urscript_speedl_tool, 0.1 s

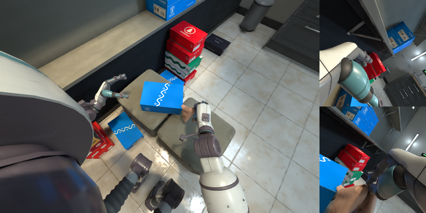R 215 614 269, 12 83 54, 18 -55 81, 0, tips 21 53 151, 33 65 155, 5 63 154. L -203 560 389, 97 3 24, 24 -4 -97, 119, tips 21 13 152, 30 -130 154, 6 -130 154. Base. Head 37 65. Camera 1208, 0 91 42, 100 0 0

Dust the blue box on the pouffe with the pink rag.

speedl(in_tool([0.000, 0.000, 0.000, 0.00, 0.00, 0.00]), a=5) # right
rq_move(255) # right
set_thumb([0.000, 0.000, 0.000]) # right
set_index([0.000, 0.000, 0.000]) # right
set_middle([0.000, 0.000, 0.000]) # right
speedl(in_tool([0.000, 0.000, 0.000, 0.00, 0.00, 0.00]), a=5) # left
rq_move(0) # left
set_thumb([0.000, 0.000, 0.000]) # left
set_index([0.000, 0.000, 0.000]) # left
set_middle([0.000, 0.000, 0.000]) # left
set_base([0.000, 0.000, 0.00])
set_head([0.00, 0.00])
